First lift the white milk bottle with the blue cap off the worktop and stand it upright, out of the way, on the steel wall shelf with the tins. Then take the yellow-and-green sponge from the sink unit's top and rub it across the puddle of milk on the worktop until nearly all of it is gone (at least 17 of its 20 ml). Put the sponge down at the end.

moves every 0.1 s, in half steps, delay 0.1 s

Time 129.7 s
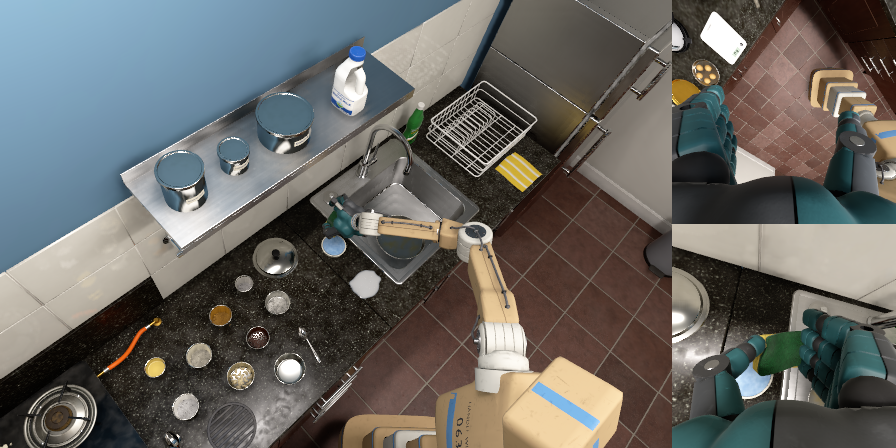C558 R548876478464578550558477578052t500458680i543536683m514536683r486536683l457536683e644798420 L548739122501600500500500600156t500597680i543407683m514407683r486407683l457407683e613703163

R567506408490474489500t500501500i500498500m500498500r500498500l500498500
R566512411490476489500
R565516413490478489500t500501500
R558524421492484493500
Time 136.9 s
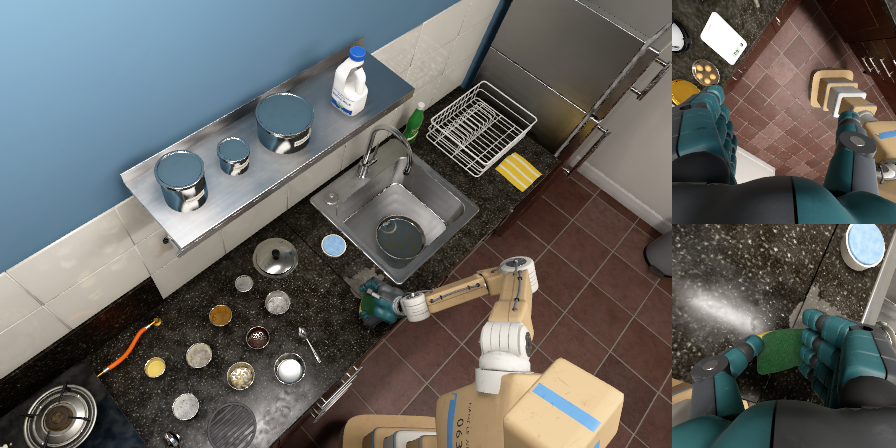C558 R580892404463586536536478591055t500454681i543536684m514536684r486536684l457536684e682812401 L548739122501600500500500600156t500597680i543407683m514407683r486407683l457407683e612703163

R498496496498500501500t500483500i500523500m500523500r500523500l500523500
Rt500478500i500527500m500527500r500527500l500527500
R499498498499500503500t500479499i500521499m500521499r500524499l500524499
Ri500512499m500512499r500516498l500517498
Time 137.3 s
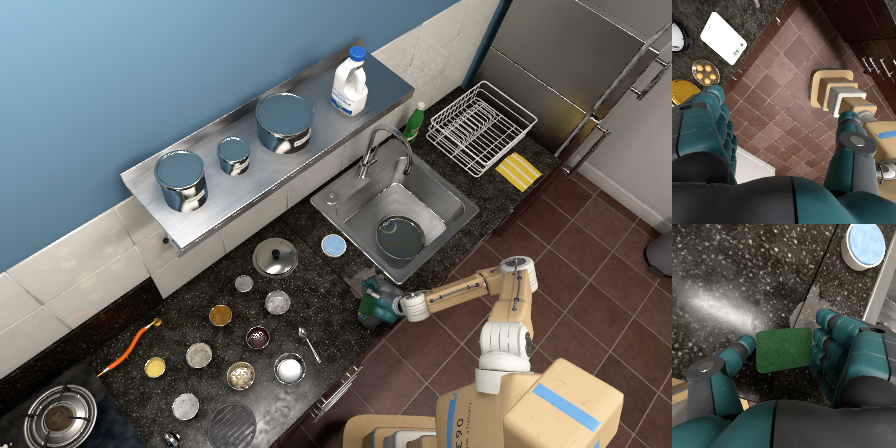C558 R580892404463586535536478591093t500440681i543558685m514558685r486558685l457558685e681812401 L548739122501600500500500600156t500597680i543407683m514407683r486407683l457407683e612703163

Rt500493499r500506499l500506499
Rt500498499r500501499l500501499
Rr500499500
R500496500
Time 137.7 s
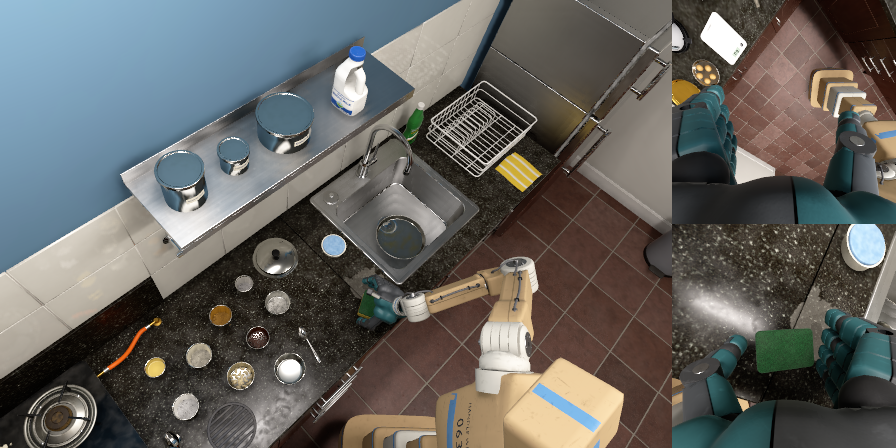C558 R580892404462585535536478591110t500430681i543567683m514567683r486567683l457567683e682812401 L548739122501600500500500600156t500597680i543407683m514407683r486407683l457407683e612703163

hold
R503494501
hold
R503496501
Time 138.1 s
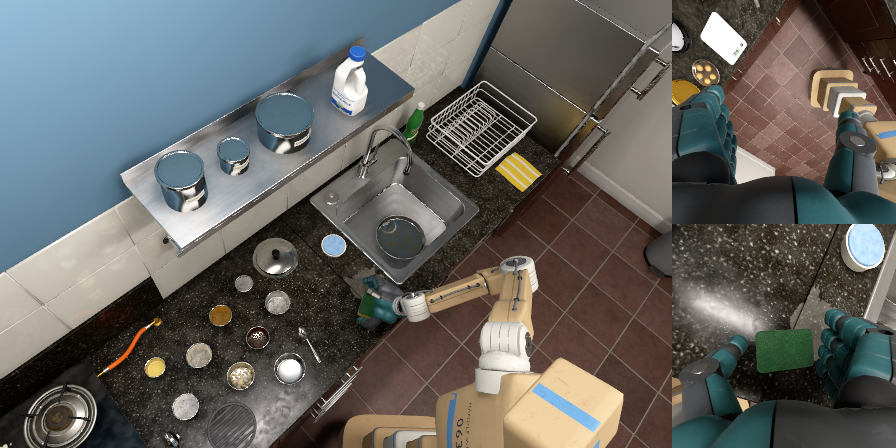C558 R580891404462585535536478591110t500431680i543566683m514566683r486566683l457566683e682812402 L548739122501600500500500600156t500597680i543407683m514407683r486407683l457407683e612703163

hold
R503496501
hold
R501496502
